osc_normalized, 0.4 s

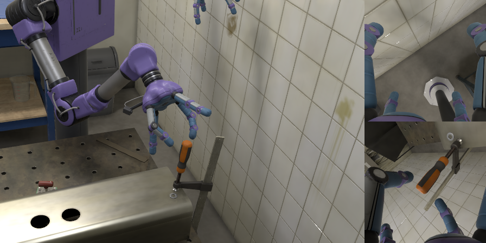R 760 -380 319, 75 -31 -58, 28 95 -14, 69, tips 0 -45 179, 146 0 158, 0 44 179, -139 0 163. L 467 414 412, 41 15 -90, 84 -45 31, 195, tips 0 110 179, 110 0 179, 0 -110 179, -110 0 179. Camera 1282 -1418 1136, -38 75 -55, 86 50 10

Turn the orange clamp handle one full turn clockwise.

[-0.297, -0.009, 0.280, 0.009, -0.001, 0.363, -0.13, 0.000, -0.049, 0.000, 0.000, 0.000, 0.000, -0.002, 0.049, 0.000, 0.008, 0.000, 0.006, 0.000, 0.000, 0.000, 0.000, 0.000, 0.000, -1.00, 0.000, 0.000, 0.000, 0.000, 0.000, 0.000, 0.000, 0.000, 0.000, 0.000, 0.000, 0.000]
